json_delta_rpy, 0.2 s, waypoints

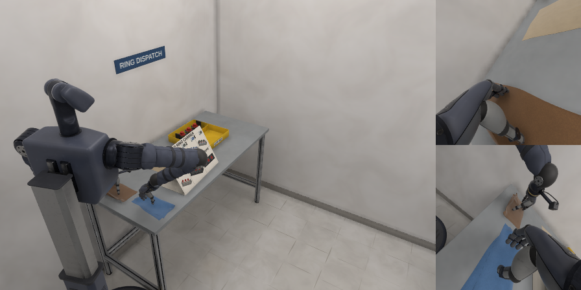R 381 -97 77, 13 -5 -99, 35 94 0, 50, tips 15 15 124, 21 79 125, 4 79 125, -12 80 122, -28 82 109. L 510 180 21, 1 1 -100, -80 -60 -1, 94, tips 15 8 124, 21 -100 126, 4 -102 126, -13 -103 122, -28 -102 104. Base. Camera -835 -792 1246, 84 20 -51, 23 -97 0

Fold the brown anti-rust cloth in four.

{"right": {"position": {"x": -0.1, "y": 0.2, "z": 0.0}, "thumb": {"thumb_x": 0.1, "thumb_y": -0.3, "thumb_z": 0.0}, "index": {"index_x": 0.0, "index_y": -0.7, "index_z": 0.2}, "middle": {"middle_x": 0.0, "middle_y": 0.1, "middle_z": 0.0}, "ring": {"ring_x": 0.0, "ring_y": -0.4, "ring_z": 0.0}, "little": {"little_x": 0.0, "little_y": 0.1, "little_z": -0.1}}, "left": {"position": {"x": 0.1, "y": 0.0, "z": -1.1}, "thumb": {"thumb_x": 0.0, "thumb_y": 0.3, "thumb_z": 0.5}, "index": {"index_x": 0.1, "index_y": -2.8, "index_z": -1.0}, "middle": {"middle_x": 0.0, "middle_y": -0.2, "middle_z": 0.0}, "ring": {"ring_x": 0.0, "ring_y": -0.2, "ring_z": 0.0}, "little": {"little_x": -0.3, "little_y": 0.1, "little_z": 0.7}}}
